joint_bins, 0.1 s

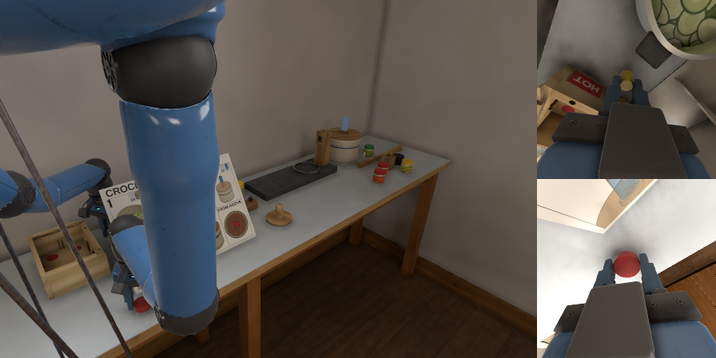R joints -37 -3 93 0 -89 28, 346 -14 806, 0 0 -100, 17 -99 0, 43. L joints -6 32 48 0 -80 -16, 610 164 832, 0 0 -100, -37 -93 0, 22. Torso joints 770. Base. Camera -305 -324 1487, 89 -2 -45, -2 -100 1

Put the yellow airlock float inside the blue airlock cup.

131 130 136 128 117 125 81 126 129 138 127 116 130 49 128 128 128 128
